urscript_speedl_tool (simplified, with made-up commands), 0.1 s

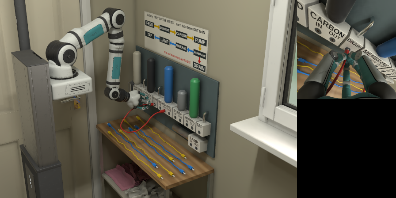R -9 940 2226, 78 44 44, 35 27 -90, 3, tips 0 -7 144, 6 0 142, 2 8 145, -7 10 147, -10 -8 146. Base. Camera 1956, 0 38 93, 100 1 0

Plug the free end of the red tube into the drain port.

speedl(in_tool([0.000, 0.000, 0.000, 0.00, 0.00, 0.00]), a=5)
rq_move(196)
set_thumb([0.000, 0.000, 0.000])
set_index([0.000, 0.000, 0.000])
set_middle([0.000, 0.000, 0.000])
set_ring([0.000, 0.000, 0.000])
set_little([0.000, 0.000, 0.000])
set_base([0.000, 0.000, 0.00])
